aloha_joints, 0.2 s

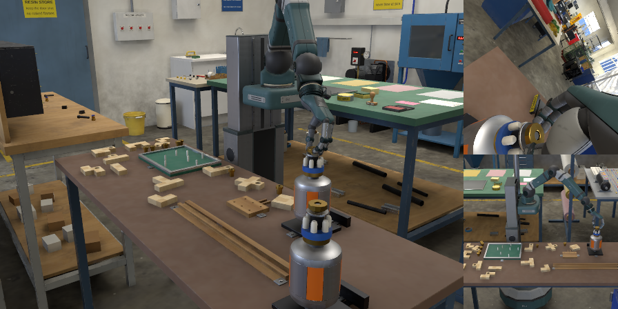R joints 32 42 88 10 -24, 632 -352 239, -5 -26 -96, 98 -21 1, 27, tips 14 26 124, 22 68 125, 5 67 125. Torso joints 732. Base. Camera 1438 -1166 569, -79 54 -29, 56 83 -2
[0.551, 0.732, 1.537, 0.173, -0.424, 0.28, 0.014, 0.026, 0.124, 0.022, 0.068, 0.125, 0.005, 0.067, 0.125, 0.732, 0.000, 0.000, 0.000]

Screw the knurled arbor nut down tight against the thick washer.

[0.560, 0.744, 1.503, 0.225, -0.286, 0.11, 0.018, 0.056, 0.113, 0.020, 0.047, 0.118, 0.005, 0.058, 0.122, 0.732, 0.000, 0.000, 0.000]
